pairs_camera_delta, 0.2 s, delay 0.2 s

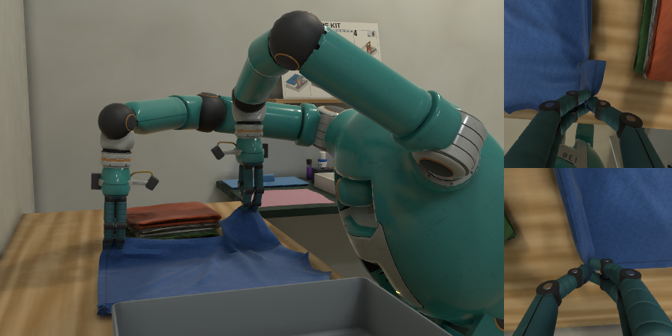R -274 142 1107, -6 99 12, 26 13 -96, 0, tips 0 -5 146, 12 8 147, -12 6 147. L -7 79 1216, -1 99 14, -32 -14 94, 0, tips 0 8 146, 12 -4 147, -12 -5 147. Base. Camera 357, 0 -99 -14

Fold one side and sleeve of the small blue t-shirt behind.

R: position x=+4 y=-2 z=-15 rotation rx=+0.0 ry=+0.0 rz=+0.0 thumb thumb_x=+0 thumb_y=+18 thumb_z=-10 index index_x=+0 index_y=-15 index_z=-7 middle middle_x=+0 middle_y=-13 middle_z=-6 | L: position x=+8 y=-8 z=-36 rotation rx=-0.1 ry=+1.5 rz=+0.2 grip=+1 thumb thumb_x=+0 thumb_y=-19 thumb_z=-10 index index_x=+0 index_y=+14 index_z=-7 middle middle_x=+0 middle_y=+15 middle_z=-7 | base forward=+0 left=+0 turn_left=+0.0
